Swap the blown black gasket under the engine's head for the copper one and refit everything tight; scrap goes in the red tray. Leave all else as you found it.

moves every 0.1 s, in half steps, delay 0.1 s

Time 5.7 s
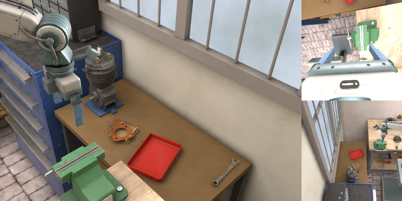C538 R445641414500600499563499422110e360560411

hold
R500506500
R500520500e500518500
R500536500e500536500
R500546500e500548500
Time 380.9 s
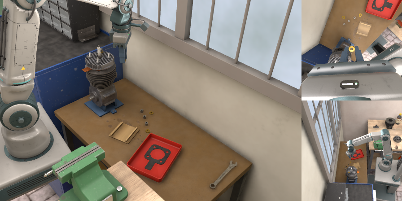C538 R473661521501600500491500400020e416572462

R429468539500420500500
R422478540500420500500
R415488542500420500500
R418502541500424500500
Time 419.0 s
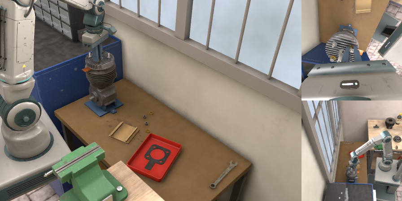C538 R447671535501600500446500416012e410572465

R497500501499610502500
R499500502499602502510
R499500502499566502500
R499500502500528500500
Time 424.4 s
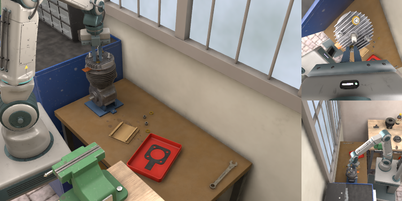C538 R447671535501600500600499508012e414572463

R498500499499618502500
R498500499499618504500
R498500499499618504500
R498500499499618502500
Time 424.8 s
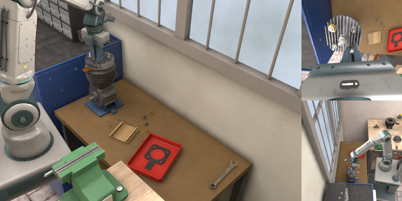C538 R447671535501600500573500432012e413572464

R498500499499616502500
R498500499499616502500
R498500499499618502500
R497500501499618502500
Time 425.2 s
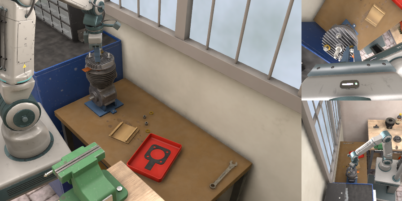C538 R447671535501600500499500400012e411572465

R497500501499618502500
R497500501499618502500
R497500501499618502500
R497500501501616503500
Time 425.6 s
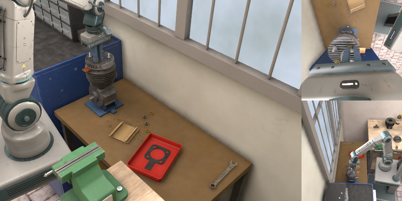C538 R447671535501600500426500433012e410572466

R499500502501612503500
R499500502501592503500
R499500502499564502500
R499500502499534502500
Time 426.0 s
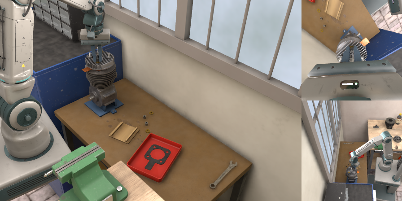C538 R447671535500600500400500492012e409572466

hold
hold
R499500502502502501512
hold
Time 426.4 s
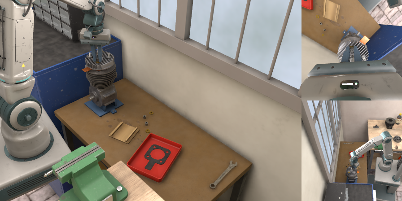C538 R447671535500600499400500506013e409572466

R500500500500502500500
hold
hold
R500500500
hold
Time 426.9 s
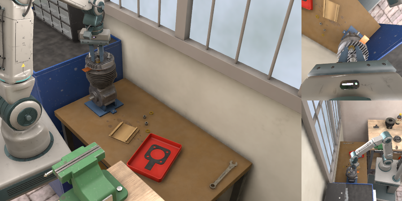C538 R447671535500600500400500507024e409572466

hold
R500484500
R502466501500498500500
R513446499500488500500
R533438498500476500508
R567456494502470501500
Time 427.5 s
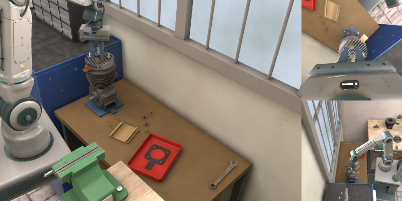C538 R448665535500600500400500504024e408571465

R595482492502468501500e545510511
R611506492500466500500
R613516490500464500500
R607526490500464500500
